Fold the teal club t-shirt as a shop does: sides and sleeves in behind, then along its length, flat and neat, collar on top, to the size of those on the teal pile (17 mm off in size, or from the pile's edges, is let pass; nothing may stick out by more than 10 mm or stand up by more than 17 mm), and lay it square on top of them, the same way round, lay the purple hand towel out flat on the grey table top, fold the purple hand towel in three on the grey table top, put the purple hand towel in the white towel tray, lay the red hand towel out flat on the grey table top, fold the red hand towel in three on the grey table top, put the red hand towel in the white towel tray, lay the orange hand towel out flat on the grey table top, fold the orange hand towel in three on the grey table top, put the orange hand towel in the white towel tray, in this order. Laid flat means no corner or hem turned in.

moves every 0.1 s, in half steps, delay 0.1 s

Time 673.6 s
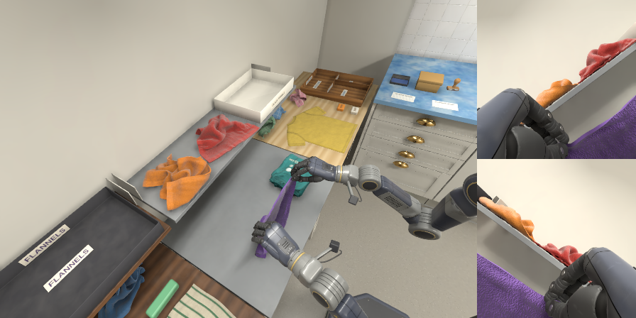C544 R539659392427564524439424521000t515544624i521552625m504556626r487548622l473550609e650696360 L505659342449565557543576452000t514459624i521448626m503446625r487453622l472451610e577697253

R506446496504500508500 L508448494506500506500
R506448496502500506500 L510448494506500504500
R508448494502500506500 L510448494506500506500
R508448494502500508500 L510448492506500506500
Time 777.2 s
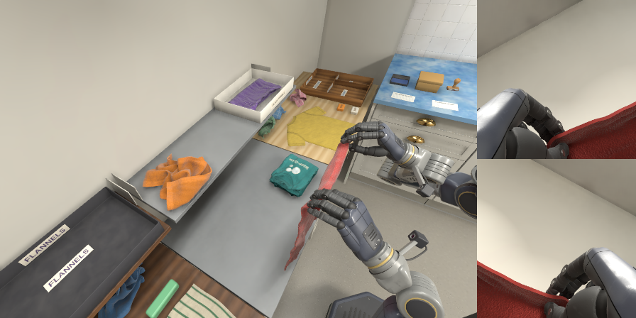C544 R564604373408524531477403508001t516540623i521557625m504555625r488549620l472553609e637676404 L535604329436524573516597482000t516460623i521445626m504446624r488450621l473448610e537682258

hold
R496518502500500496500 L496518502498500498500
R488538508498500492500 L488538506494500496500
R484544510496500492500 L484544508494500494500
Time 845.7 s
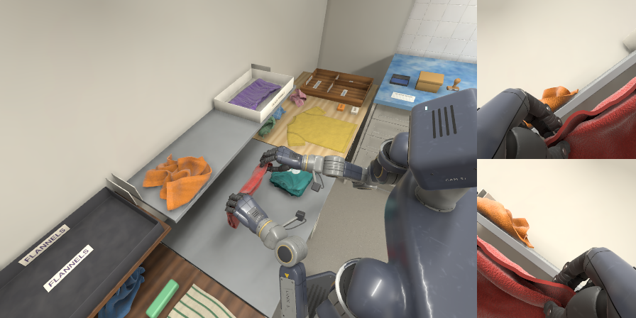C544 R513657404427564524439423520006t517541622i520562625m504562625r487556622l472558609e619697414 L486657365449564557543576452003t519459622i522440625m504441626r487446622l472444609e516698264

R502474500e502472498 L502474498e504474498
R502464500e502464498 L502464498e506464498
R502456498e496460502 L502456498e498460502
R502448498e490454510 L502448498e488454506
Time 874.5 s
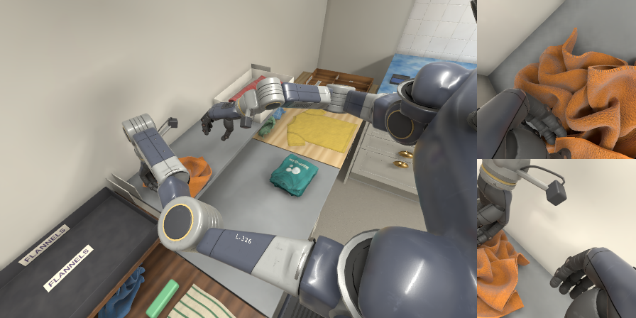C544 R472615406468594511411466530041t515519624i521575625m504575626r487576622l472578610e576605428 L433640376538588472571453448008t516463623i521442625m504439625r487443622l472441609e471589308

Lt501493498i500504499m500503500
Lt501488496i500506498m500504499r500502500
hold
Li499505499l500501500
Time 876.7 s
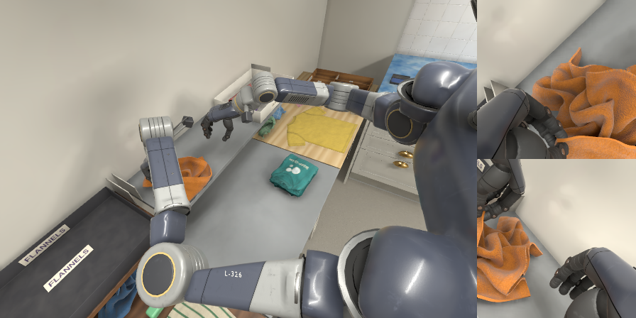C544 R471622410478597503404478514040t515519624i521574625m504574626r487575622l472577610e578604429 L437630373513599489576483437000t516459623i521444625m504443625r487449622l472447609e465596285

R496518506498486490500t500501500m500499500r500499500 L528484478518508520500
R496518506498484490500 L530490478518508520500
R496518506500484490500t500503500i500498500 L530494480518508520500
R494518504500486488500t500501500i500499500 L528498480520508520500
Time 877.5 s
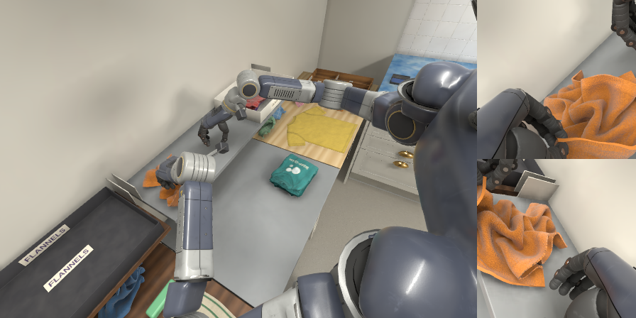C544 R468631413495600500401495491037t515521624i521572625m504573625r487574622l472575610e570600428 L448627366482597518567525430000t516458623i521444625m504443625r487449622l472447609e470612262

R490516500500490492500 L522502486516506516500e528536464
hold
R502500500 L504500498
R504500500500500500500 L502500500
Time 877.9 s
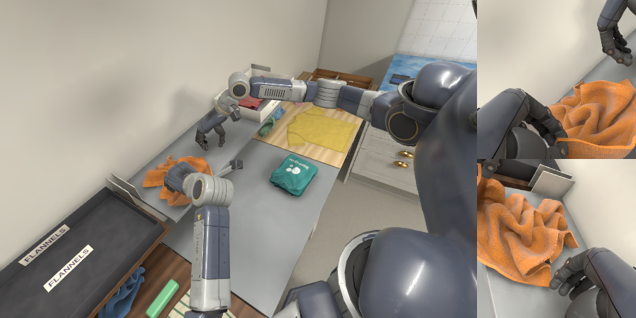C544 R466634413500600500401500485036t515521624i521572625m504572625r487573622l472575610e568599427 L451628364475593528562538431000t516458623i521444625m504443625r487449622l472447609e474617257

hold
hold
hold
R502498498
R502498500
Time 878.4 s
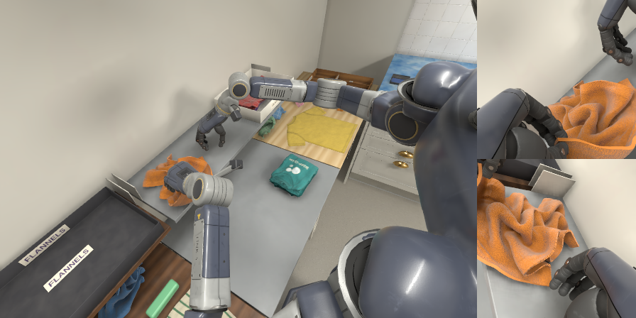C544 R466634413500600500401500485036t515521624i521572625m504572625r487573622l472575610e568599427 L451628364475593527562537431000t516458623i521444625m504443625r487449622l472447609e474617257

L502498500
hold
hold
R500502498502494498500t500498500i500502500m500502500r500502500l500502500
R500508496502486498500t500496500i500504500m500504500r500504500l500504500
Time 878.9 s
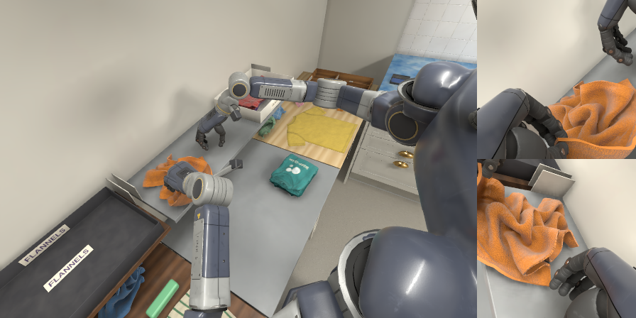C544 R466635413501600500402501482038t515520624i521573625m504573625r487574622l472576610e567599427 L451628364475593527562537431000t516458623i521444625m504443625r487449622l472447609e474616257

R500510496500484498500i500504500m500504500r500504500
R500512496500486496500t500496500i500503500m500504500r500504500l501503500
R498512496502486496500t500496500i500503500m500503500r500503500l501503500
R498514494502486498500i500503500m500503500r500503500l500503500
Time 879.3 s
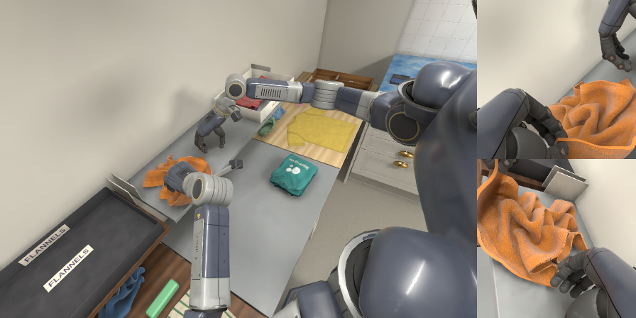C544 R465637413503600501404503472047t515516624i521577625m504578626r487578622l473581610e564600426 L451628364475593527562537431000t516458623i521444625m504443625r487449622l472447609e474616257

R496514494500486498500t500496500i500504500m500503500r500504500l500503500
R496514494500486496500m500503500l500503500
R492516492502490498500t500497500i500503500m500503500r500503500
R490518492t501497500i500503500m500503500r500502500l500502500
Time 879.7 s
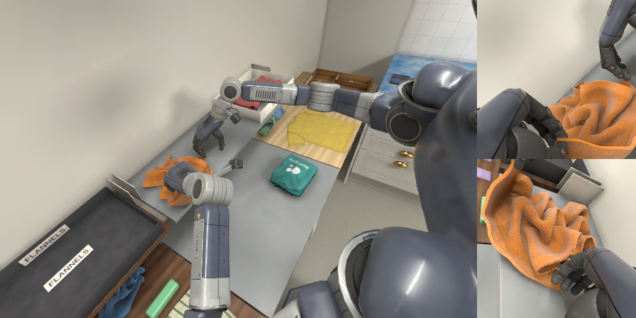C544 R464641412505600502407505463054t514512624i521581625m504581626r487582622l473584610e561600424 L451628364475593527562537431000t516458623i521444625m504443625r487449622l472447609e474616257

R488520492i500502500
R490518492r500501500
R494516494
R498514496
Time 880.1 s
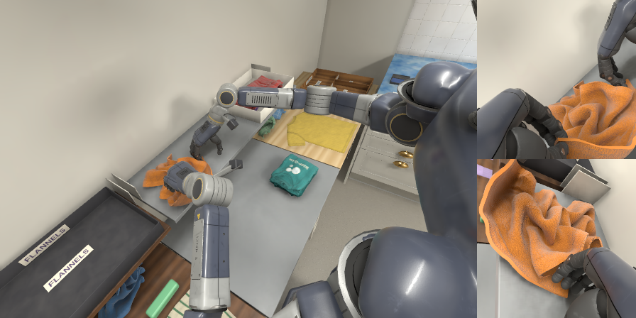C544 R461646410505600502407505463058t515510624i521583625m504583626r487584622l472586610e559602422 L450628364475593527562537431000t516458623i521444625m504443625r487449622l472447609e474616257

R500512500
R504508500500502500500
R510506502500508500500
R516506506500512500500
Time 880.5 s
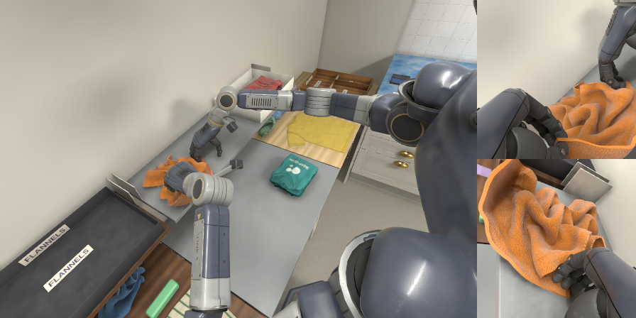C544 R461646410504600502406504465058t515510624i521584625m504584625r487584622l472586610e560603422 L451628364475593527562537431000t516458623i521444625m504443625r487449622l472447609e474616257

R526506510500514500500e524504512
R536506512500516500500e534504516
R538506510500516500500
R536506506498516500500
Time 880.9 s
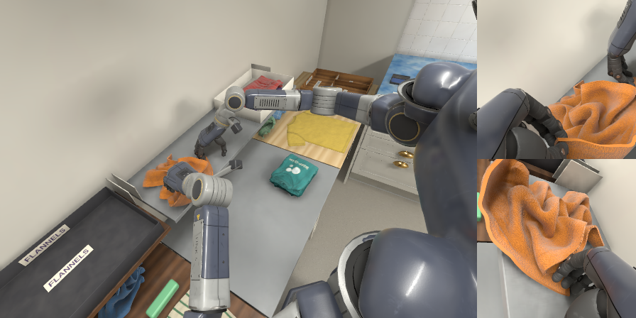C544 R466647412502600501403502476059t515510624i521584625m504584625r487584622l472586610e567605425 L450628364475593527562537431000t516458623i521444625m504443625r487449622l472447609e474617257

R532506500498518500500m500499500
R528506494500522502500i500498500
R528506492500522504500m500498500
R528506492500522504500
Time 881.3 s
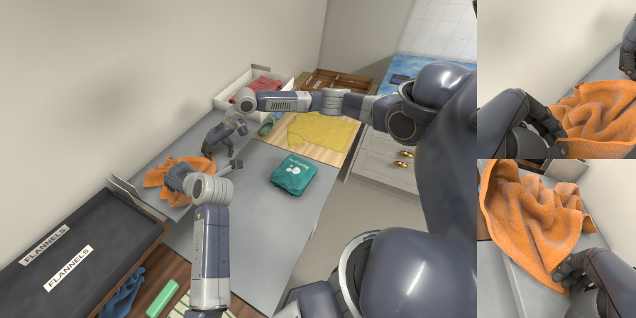C544 R472647412499600501400499490059t515510624i521584625m504584625r487584622l472586610e575608427 L451628364475593527562537431000t516458623i521444625m504443625r487449622l472447609e474617257

R528506490500522504500
R526506490500522504500m501498501
R524508490498522504500i500498500e522514498
R522508490500522506500t500501500i500499500m500499500r500498500l500498500e522516496
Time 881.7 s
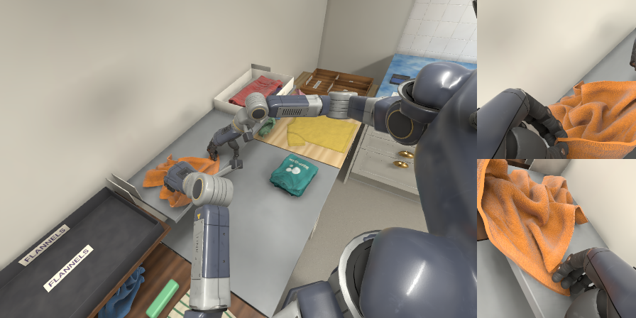C544 R476647410494600501400494507059t515510624i521584625m504584625r487584622l472586610e581611427 L451628364475593527562537431000t516458623i521444625m504443625r487449622l472447609e474617257

R522510490502522514500i500498500m500498500r500499500l500499500e530530490
R522512488504518520500i500499500m500499500r500498500l500499500
R520514486504516524500t500505500i500497500m500498500r500496500l500496500
R518514486506518524500t500502500i500498500m500497500r500499500l500500499
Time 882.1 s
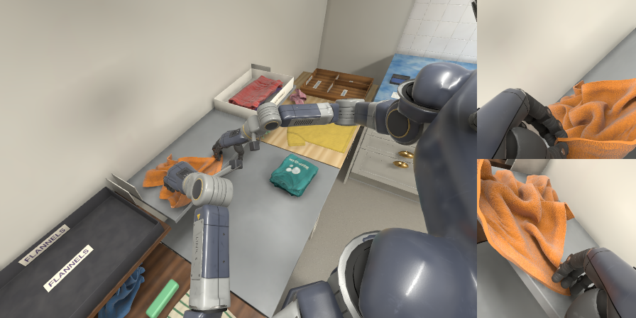C544 R480649407477597506405476522056t515513624i521583625m504585625r487580622l472582610e589620423 L451628364475593527562537431000t516458623i521444625m504443625r487449622l472447609e473617257

R516514486506518524500t500505500i500497500m500498500r500497500l500497499
R514514488506516526500t499500500i500497500m500497500r500501500l500501500
R512514488508516528500t500503500i500498500m500499500r500498500l500498500
R512514490512516530500t500508499i500495500m500497500r500498500
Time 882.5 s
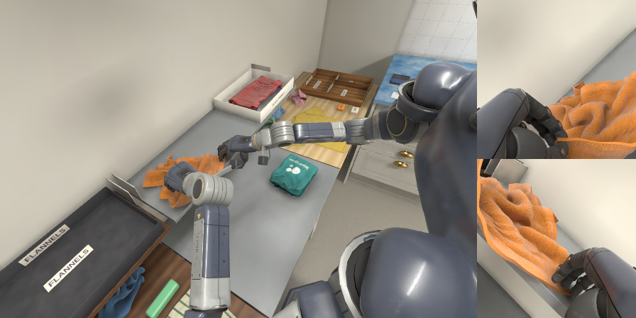C544 R481651406461591514414458530054t515515624i521583625m504584625r487580622l472582609e598635410 L451628364475593527562537431000t516458623i521444625m504443625r487449622l472447609e473617257

R512514490512514532500t500501500i500496500m500495500r500499500l500499500
R510514490512514532500t500499500i500495500r500499500l500499500
R508514492514514530500m500495500e528550374
R506512492514512528500t500501500i500499500m500499500r500498500l500498500e518532388
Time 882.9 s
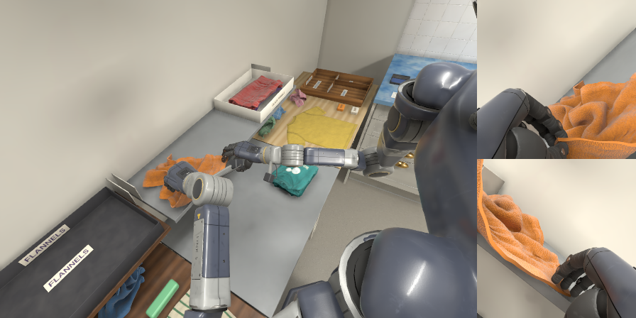C544 R482653405442577528431436533050t515517624i521581625m504582625r487578622l472580609e607649384 L451628364475593527562537431000t516458623i521444625m504443625r487449622l472447609e473616257

R502508494508508518500t500500501i500497500m500497500r500499500l500500501e508516432
Rt500504500m500498500r500498500l500498500
R502502498t500511498i500493499m500496499r500498500
R502502500500500500500t500502500i500499500m500499500
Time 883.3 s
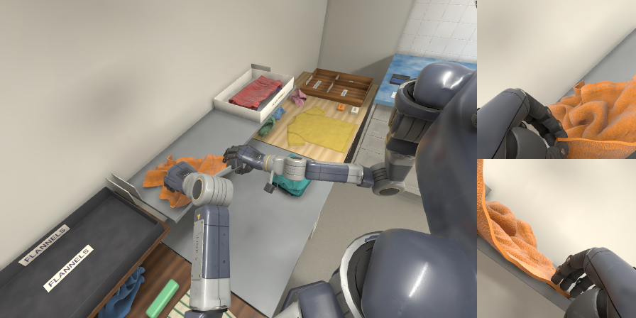C544 R482653404437571533437429532044t515521624i521580625m504581625r487576622l472578609e608651376 L450628364475593527562537431000t516458623i521444625m504443625r487449622l472447609e474616257

Rt500495500i500497500m500496500r500501500l500502500
Rr500502500
R504500500i500497500m500496500
R502492502i500496500m500495499
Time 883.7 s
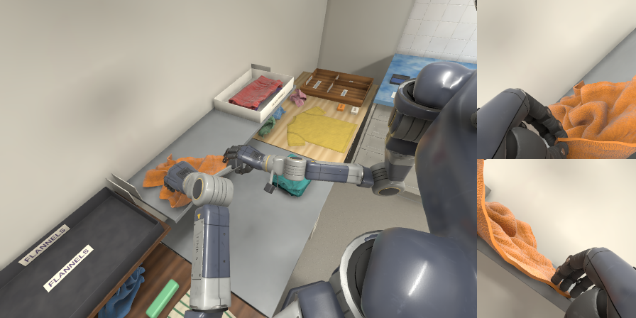C544 R482653404437570533437429532048t515517624i521579625m504579626r487577622l472579609e608651376 L451628364475593527562537431000t516458623i521444625m504443625r487449622l472447609e474616257

R498484504
R492488506
R488496506i500501500m500501500
R494504504
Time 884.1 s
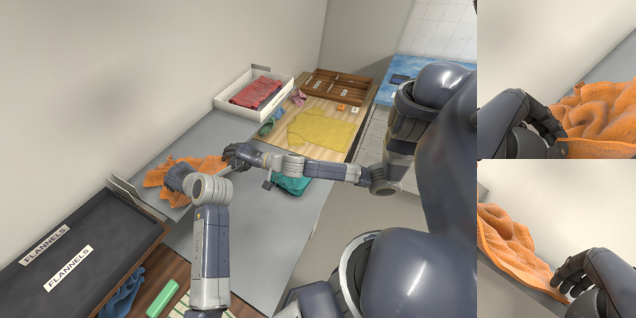C544 R479651405437571533437429533044t515516624i521576625m504575625r487578622l472579609e605651375 L450628364475593527562537431000t516458623i521444625m504443625r487449622l472447609e474616257

R500508500
R504510500m500501500
R504508498
R506506498500498504500
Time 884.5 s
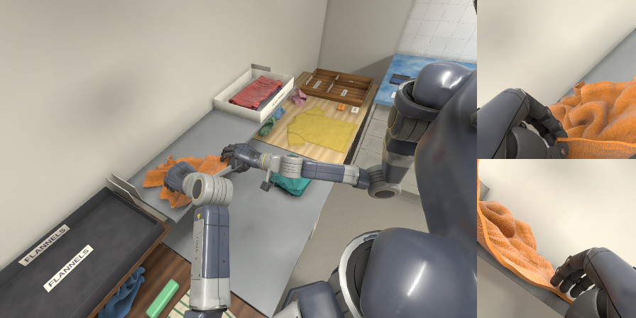C544 R479653405437570533438429532047t515516624i521578626m504578625r487578622l472579609e605652374 L451628364475593527562537431000t516458623i521444625m504443625r487449622l472447609e474616257

R510506498502496506500m500500501
R512506498504494506500
R516506496504494506500m500498500
R516506496502494506500
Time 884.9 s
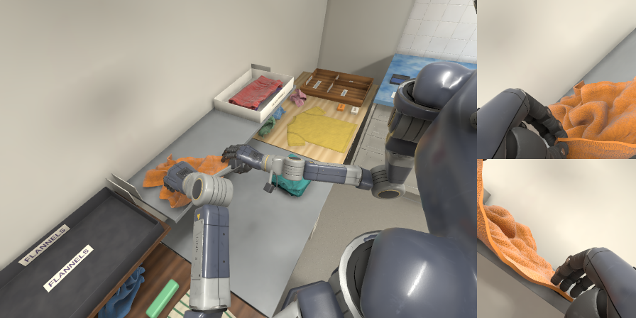C544 R481653405432566532440425528048t515516624i521579626m504580626r487578622l472579609e609651373 L450628364475593527562537431000t516458623i521444625m504443625r487449622l472447609e474616257

R514504496502494506500t500503500i500496499m500495499r500498500l500498500e516496504
R508504496502494504500i500498499m500498499r500496500l500496500e510498502
R504502498502496504500t500502500i500498500m500497500r500498500l500498500e504500498
R502502498502498504500t500503501i500496501m500495500r500497500l500497500e500502494
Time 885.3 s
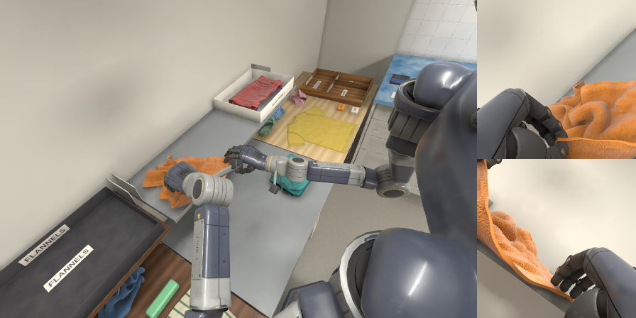C544 R482654405429563530442422525045t515518624i521578625m504579625r487575622l472577609e611651373 L451628364475593527562537431000t516458623i521444625m504443625r487449622l472447609e474616257

R500500498502500504500t500504500r500495500l500496500e498502494
R500498500502500504500t500504500i500495500m500494500
R500498500500498504500t500505500i500493500m500494500r500495500l500495500
R500496500500498504500i500493499m500494499e496502494
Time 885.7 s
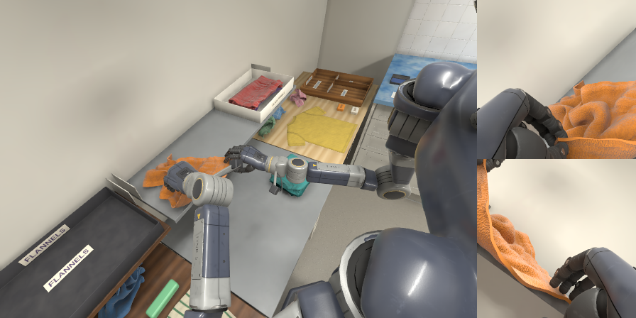C544 R481653405426560531444420523036t515523624i521573626m504574626r487570622l472572609e611651371 L451628364475593527562537431000t516458623i521444625m504443625r487449622l472447609e473616257

R500496500502498504500t500504500i500493499m500493499r500495500l500495500e496502498
R500496500502498504500t500504500i500493500m500494500e494502496
R500494502502500504500t500505500i500495500m500495500r500495500l500495500e494502494
R500494500502500504500t499504500i500494500m500494500l500497500e494500498
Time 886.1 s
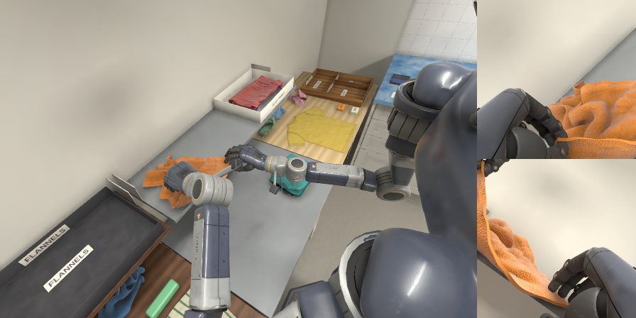C544 R481652405424558531447418522024t516528625i521566626m504568626r487565622l472567609e610651371 L451628364475593527562537431000t516458623i521444625m504443625r487449622l472447609e473617257

R500496500502500504500t499504500i500493500m500494500r500495500l500496500e496500502
R500496502502498504500t500504500m500494500e498498510
R500496502502498504500t500503499i500497499m500498499r500495500l500495500e500496518
R500498500502500504500t501508498i499495498m500496498r500495500l500494500
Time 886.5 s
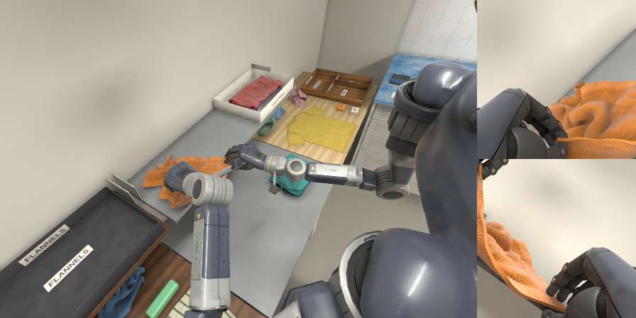C544 R480651405422555531449416520014t515533624i521561626m504563626r487560622l472562609e610651373 L451628364475593527562537431000t516458623i521444625m504443625r487449622l472447609e474616257

R502498500500500504500t501513496i499492497m500495498r500495500
Rt501513496i499492498
hold
Ri500493498
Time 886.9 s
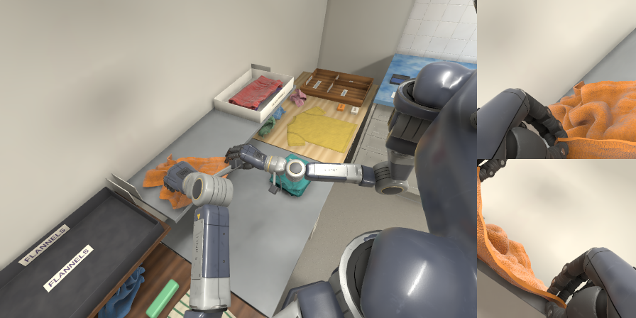C544 R480650405421553531450415520003t515541622i521559625m504559624r487555622l472557609e611650376 L451628364475593527562537431000t516458623i521444625m504443625r487449622l472447609e474616257

R502500498l500499500
Rt501507498m500498500
Ri500492498r500499500
hold
Rt501508497m500498499r500498500l501499500
Ri499491497m500497499
Rl500499500
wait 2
R504500498 L502500498502502500500
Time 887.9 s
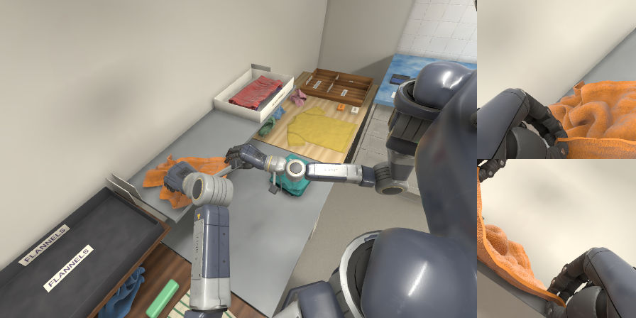C544 R480650405421553531451415520002t516541623i521559625m504557624r487554622l472555609e611650376 L451628364475593527562537431000t516458623i521444625m504443625r487449622l472447609e474616257

R508494496500498500500 L504498496506502504500
R512486492 L508496492510500508500
R516478492e514494514 L510494490512500510500
R518472492500498502500l500499500e516490526 L510492488510500512500
